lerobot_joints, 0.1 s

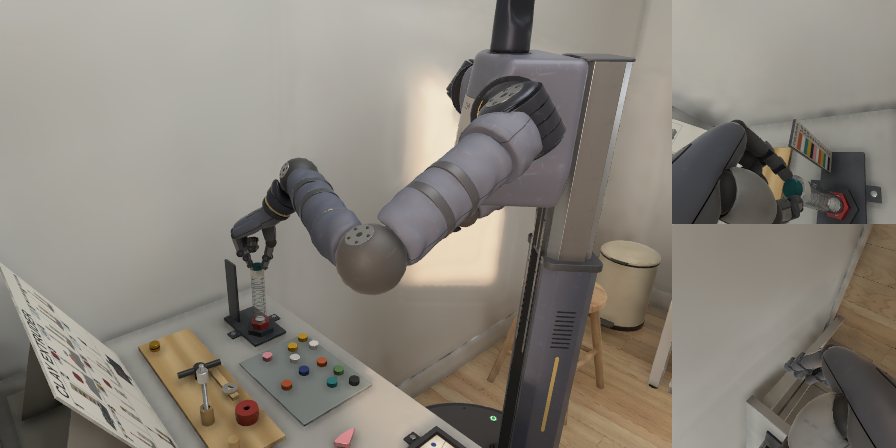R joints -60 19 -12 128 -69 -15 -124, 272 -201 95, 94 32 11, 20 -25 -95, 96, tips 15 -12 123, 21 106 124, 4 106 125, -13 107 122, -28 104 102. L joints 55 40 -70 113 33 -76 59, 531 116 172, 0 0 -100, -99 17 0, 8, tips 15 -30 125, 16 -62 126, 7 -45 65, -10 -42 58, -21 -41 52. Torso joints 726. Base. Camera 279 1027 638, 9 -92 -38, -100 -10 0
{"right_j1.pos": -59.6, "right_j2.pos": 19.4, "right_j3.pos": -11.8, "right_j4.pos": 127.7, "right_j5.pos": -68.8, "right_j6.pos": -15.2, "right_j7.pos": -124.4, "right_grip.pos": 100, "right_thumb_x.pos": 15.0, "right_thumb_y.pos": -12.0, "right_thumb_z.pos": 123.1, "right_index_x.pos": 21.1, "right_index_y.pos": 105.7, "right_index_z.pos": 124.2, "right_middle_x.pos": 4.0, "right_middle_y.pos": 106.3, "right_middle_z.pos": 125.3, "right_ring_x.pos": -12.5, "right_ring_y.pos": 106.7, "right_ring_z.pos": 121.6, "right_little_x.pos": -28.1, "right_little_y.pos": 104.4, "right_little_z.pos": 102.2, "left_j1.pos": 55.2, "left_j2.pos": 40.5, "left_j3.pos": -70.1, "left_j4.pos": 112.9, "left_j5.pos": 33.4, "left_j6.pos": -75.8, "left_j7.pos": 59.0, "left_grip.pos": 8, "left_thumb_x.pos": 15.4, "left_thumb_y.pos": -30.4, "left_thumb_z.pos": 124.9, "left_index_x.pos": 15.6, "left_index_y.pos": -61.6, "left_index_z.pos": 126.1, "left_middle_x.pos": 6.7, "left_middle_y.pos": -44.6, "left_middle_z.pos": 65.0, "left_ring_x.pos": -10.1, "left_ring_y.pos": -41.9, "left_ring_z.pos": 57.7, "left_little_x.pos": -21.5, "left_little_y.pos": -40.9, "left_little_z.pos": 52.4, "t1.pos": 726.5, "forward.pos": 0.0, "left.pos": 0.0, "turn_left.pos": 0.0}

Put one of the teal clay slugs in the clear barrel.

{"right_j1.pos": -59.6, "right_j2.pos": 19.5, "right_j3.pos": -11.9, "right_j4.pos": 127.7, "right_j5.pos": -68.8, "right_j6.pos": -15.3, "right_j7.pos": -124.5, "right_grip.pos": 100, "right_thumb_x.pos": 14.9, "right_thumb_y.pos": -12.0, "right_thumb_z.pos": 123.1, "right_index_x.pos": 21.1, "right_index_y.pos": 105.6, "right_index_z.pos": 124.3, "right_middle_x.pos": 3.9, "right_middle_y.pos": 106.3, "right_middle_z.pos": 125.3, "right_ring_x.pos": -12.6, "right_ring_y.pos": 106.7, "right_ring_z.pos": 121.6, "right_little_x.pos": -28.2, "right_little_y.pos": 104.3, "right_little_z.pos": 102.2, "left_j1.pos": 55.2, "left_j2.pos": 40.4, "left_j3.pos": -70.1, "left_j4.pos": 112.8, "left_j5.pos": 33.3, "left_j6.pos": -75.8, "left_j7.pos": 59.1, "left_grip.pos": 11, "left_thumb_x.pos": 15.4, "left_thumb_y.pos": -27.4, "left_thumb_z.pos": 124.9, "left_index_x.pos": 16.2, "left_index_y.pos": -64.0, "left_index_z.pos": 126.0, "left_middle_x.pos": 6.7, "left_middle_y.pos": -44.6, "left_middle_z.pos": 64.9, "left_ring_x.pos": -10.2, "left_ring_y.pos": -40.6, "left_ring_z.pos": 57.8, "left_little_x.pos": -21.0, "left_little_y.pos": -40.9, "left_little_z.pos": 52.4, "t1.pos": 726.5, "forward.pos": -0.3, "left.pos": 0.0, "turn_left.pos": 0.0}
